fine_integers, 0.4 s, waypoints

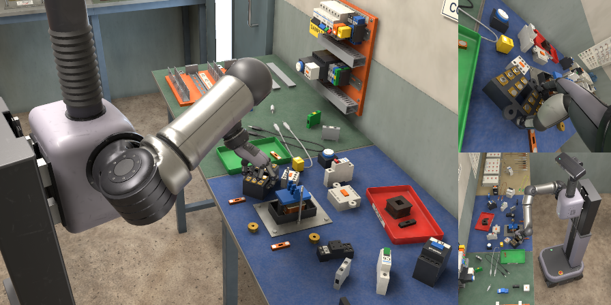R 462 41 39, 0 0 -100, 51 -86 0, 52, tips 14 8 105, 20 73 107, 5 72 105, -8 35 49. Base. Camera -148 -757 792, 46 70 -55, 83 -55 0
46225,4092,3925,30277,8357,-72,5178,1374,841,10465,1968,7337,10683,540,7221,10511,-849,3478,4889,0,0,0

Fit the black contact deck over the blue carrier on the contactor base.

46215,2080,11115,30752,6336,96,3702,1533,4509,9483,1822,6079,10705,476,4609,9731,-849,3578,4689,-1,11,3
